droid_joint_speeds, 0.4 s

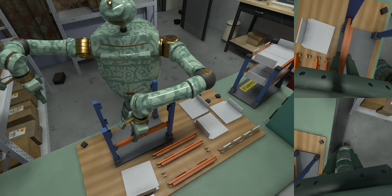R joints 140 76 -114 116 -118 126 29, 394 -380 294, 0 0 -100, -55 -83 0, 36. L joints 98 30 -91 99 -118 87 -18, 518 66 167, 13 -24 -96, -88 -47 0, 18. Torso joints 302. Base. Camera 895 170 813, -70 -6 -71, -4 100 -5

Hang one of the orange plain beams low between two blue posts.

[0.00, 0.00, 0.00, 0.00, 0.00, 0.00, 0.00, 0.67, -0.01, 0.01, 0.00, 0.02, -0.01, -0.01, 0.01, 0.68, 0.000, 0.000, 0.000, 0.000]
